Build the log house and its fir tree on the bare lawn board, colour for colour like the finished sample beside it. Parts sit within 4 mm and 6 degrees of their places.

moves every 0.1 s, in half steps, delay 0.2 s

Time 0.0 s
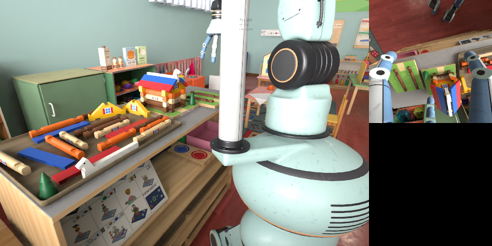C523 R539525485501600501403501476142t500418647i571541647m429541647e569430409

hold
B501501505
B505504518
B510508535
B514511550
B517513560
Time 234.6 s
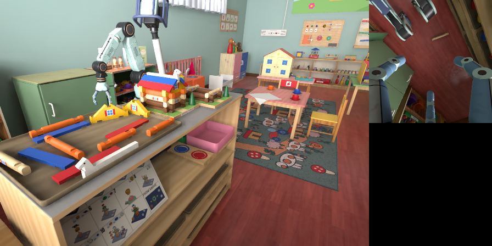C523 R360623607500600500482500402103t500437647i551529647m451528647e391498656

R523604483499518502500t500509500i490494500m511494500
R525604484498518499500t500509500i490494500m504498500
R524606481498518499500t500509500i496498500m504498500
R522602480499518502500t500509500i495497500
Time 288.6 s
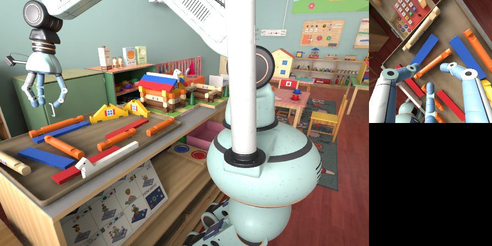C523 R389554403488597479529523593046t500469647i527516647m473516646e478464411

R437552432495520497500
R445568441496514500500
R457578454497508501500
R472578471499504502500
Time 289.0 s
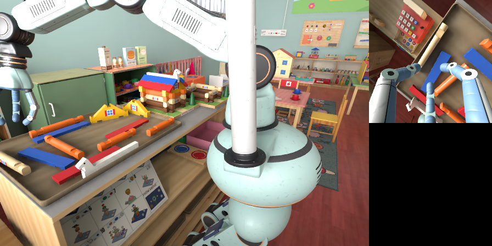C523 R376565388488597478544525586046t500469647i527516647m473516646e467480404

R484568487499502502500
R494546494
R500528500
R500516500
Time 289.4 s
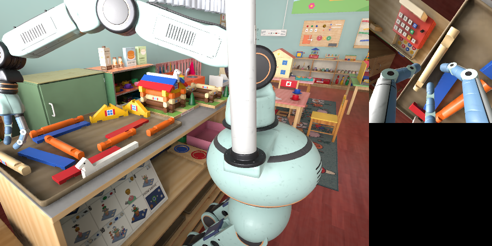C523 R372580384487597477546526585046t500469647i527516647m473516646e462492402

R500508500
hold
hold
hold
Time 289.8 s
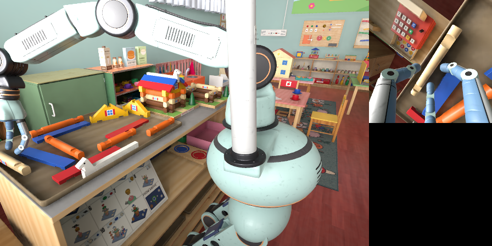C523 R372582384487596477546526585046t500469647i527516647m473516646e462492402

R500510500
R502522501
R502524501
R500522500
R500518500
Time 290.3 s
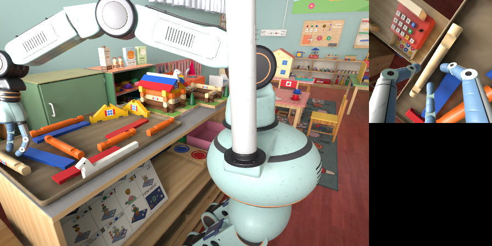C523 R372586384487596477546526585046t500469647i527516647m473516646e461494402

R500514500
R500510500
R500510500
hold
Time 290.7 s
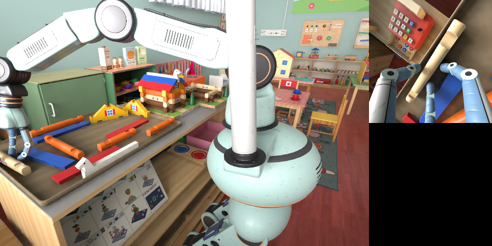C523 R372589384487596477546526585046t500469647i527516647m473516646e461496402

R500502500
hold
hold
Rt500515501i493496499m507496500
hold
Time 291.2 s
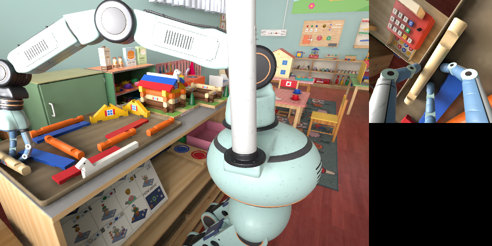C523 R372590384487596477546526585046t500469647i527516647m473515646e461496402

Rt500516500i494496500
Rt500518497i496497500m505497500
R500502500t500519496i494495500m506495499
Rt500521494i492492498m508491498
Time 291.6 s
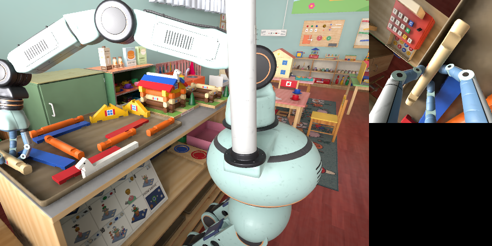C523 R372589384487596477546527585031t500482650i522515647m478515648e461496402

R499504502500500500500t500526490i491488497m510487497
R501506503t500531483i490484494m510483494
Rt500533480i490481492m511480492
hold
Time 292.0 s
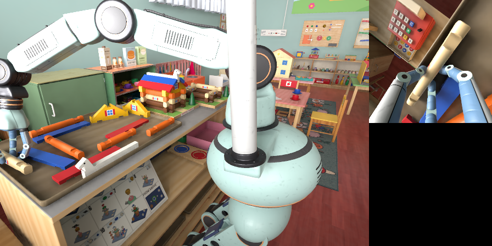C523 R372589384486596477546527585029t500484651i520516648m480516649e461496402

hold
Rt500510493i500492498m501493497
R502504501t500513491i499489496m500490496
R502492501t500515489i499485494m499487495
R501476503t500522486i498482494m501483494
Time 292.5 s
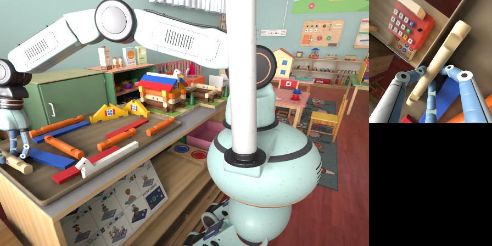C523 R372589384487596477546527585030t500483649i521515647m479515647e461496402

R505452507t500529482i497480493m502481494
R511442513t500529484i496479495m504479495
R510460510
hold
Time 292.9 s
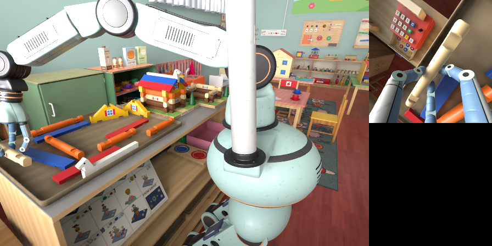C523 R373581386486596477546527585029t500482648i521514646m479514646e463489403

hold
R498500499
R502496501
R513480514
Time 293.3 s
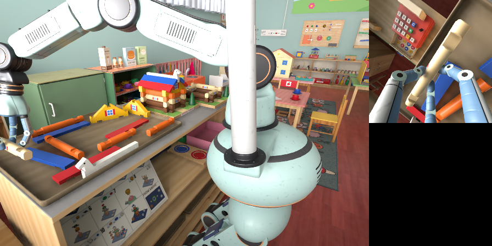C523 R373579386487596477546527585029t500481648i521513647m479513646e464488403

R528460529
R545448547
R558450561
R567454570503502499500
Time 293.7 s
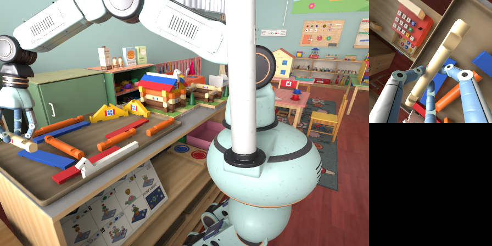C523 R379572392486596477546527585029t500481648i521513647m479513646e468478407

R569462571
R569468574502500496500
R569472574502500496500
R572474577502500496500
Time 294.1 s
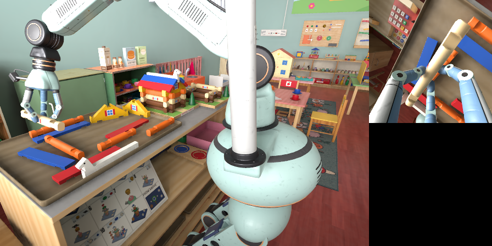C523 R394563408486597478547526585029t500481648i521513647m479513646e480463414

R571474575504502497500
R571474575504502497500
R571474575502500496500
R569474574502500496500
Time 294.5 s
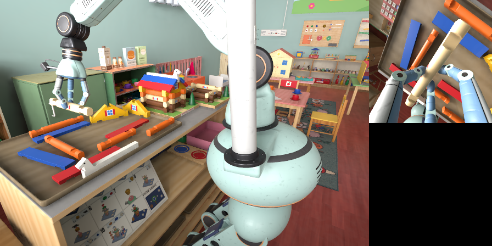C523 R412557427487597480548524585029t500481648i521513647m479513646e492453420

R570474576504502497500
R571474575504502497500
R569474574502500496500
R571476575502500496500
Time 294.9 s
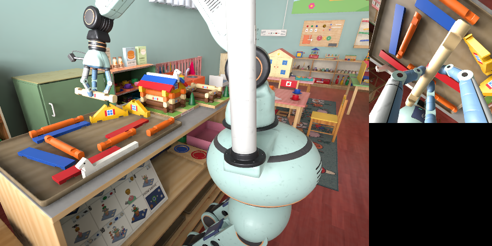C523 R428551443488598482549522585029t500481648i521513647m479513646e503446424

R571476575504502497500
R569474574504502497500
R570474576
R568474575502500496500
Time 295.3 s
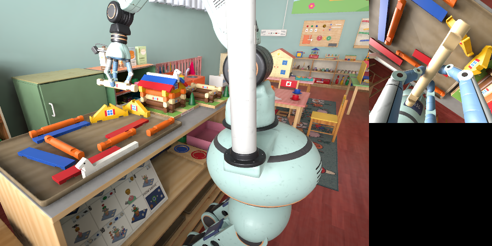C523 R441546458489598483550520584029t500481648i521513647m479513646e512442427

R570474576505500496500
R569476574
R571474575504502497500
R568474575
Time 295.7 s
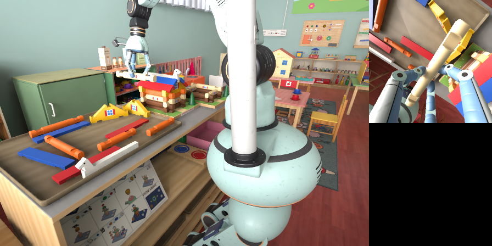C523 R459540477491598485551517585029t500481648i521513647m479513646e518440429

R568474575
R571476575502500496500
R572474577505502496500
R570474576
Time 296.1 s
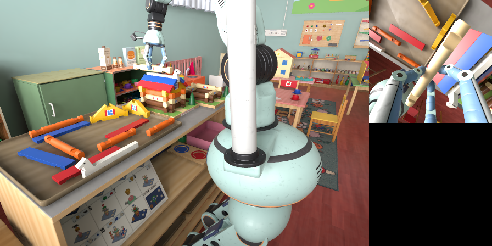C523 R475534494492599487552516584029t500481648i521513647m479513646e523440433

R569476574
R571476575504500497500
R569474574
R569474574504502497500
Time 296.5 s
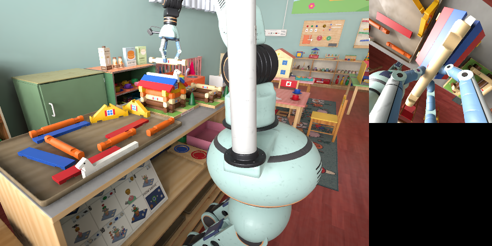C523 R489529509493599489552513584029t500481648i521513647m479513646e526441439

R570476576
R572484577504500497500
R570494576504500497500
R568516573
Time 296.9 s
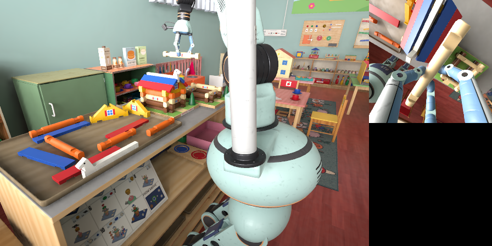C523 R506524527494599491553511584029t500481648i521513647m479513646e529445448

R563540568504502497500
R554564556
R542582545
R530594532
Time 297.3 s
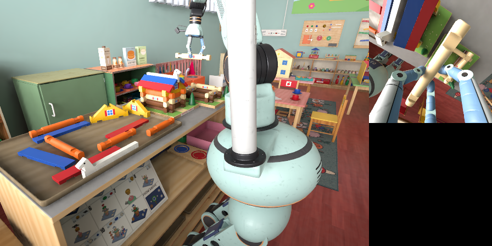C523 R518532540495600492554510584029t500481648i521513647m479513646e533453461

R522600523
R515604515
R507598508
R503582504503500499500
